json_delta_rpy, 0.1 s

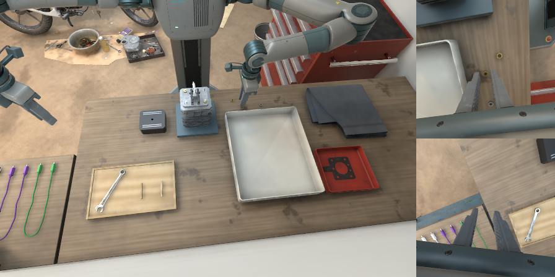R 559 -510 226, 0 0 -100, 52 85 0, 33. L 433 192 52, 0 0 -100, -100 2 0, 23. Base. Camera 973 -44 813, -43 7 -90, 12 99 2

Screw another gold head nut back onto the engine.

{"left": {"position": {"x": 0.3, "y": -0.2, "z": -9.8}}}
